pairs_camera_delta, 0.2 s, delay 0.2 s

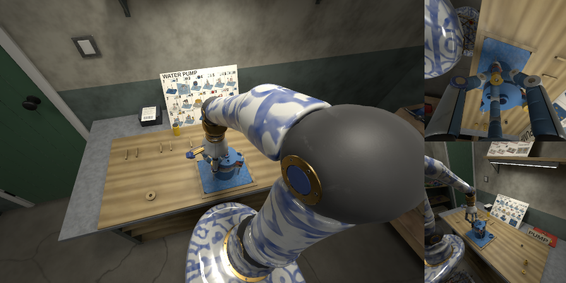R 9 80 631, 0 64 77, -3 -77 64, 19, tips 0 -16 146, 18 10 146, -14 7 146. Base. Camera 703, 0 -64 -77

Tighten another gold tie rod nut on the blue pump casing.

position x=-3 y=+0 z=-1 rotation rx=-0.1 ry=+33.1 rz=+40.9 grip=-15 thumb thumb_x=+0 thumb_y=+12 thumb_z=-6 index index_x=-15 index_y=-8 index_z=-8 middle middle_x=+13 middle_y=-8 middle_z=-8 | base forward=+0 left=+0 turn_left=+0.0
